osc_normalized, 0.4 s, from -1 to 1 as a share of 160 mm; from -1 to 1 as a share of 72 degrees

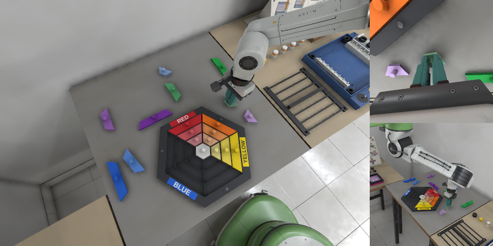R 615 -217 30, 0 0 -100, 99 -16 0, 12. Base. Head -45 66. Camera 485 153 607, 29 -29 -91, -71 -71 0

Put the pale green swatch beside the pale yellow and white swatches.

[-0.087, 0.200, 0.249, -0.001, -0.001, -0.195, 1.00, 0.000, 0.000, 0.000, 0.000, 0.000]
